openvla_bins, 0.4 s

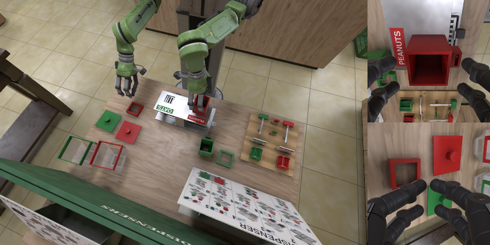R -257 -135 792, -15 80 58, -31 52 -80, 3, tips 18 -10 147, 18 10 147, -18 15 147, -18 -15 147. L 72 -95 693, 19 45 87, 37 -86 36, 78, tips 18 47 146, 18 -47 146, -18 -47 147, -18 47 146. Base. Camera 1575, -4 -40 -91

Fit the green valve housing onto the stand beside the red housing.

128 128 128 128 128 128 8 128 128 128 128 128 128 128 128 128 128 128 128 131 143 103 140 151 196 160 128 128 128 128 128 128 128 128 128 128 128 128 128 128 128
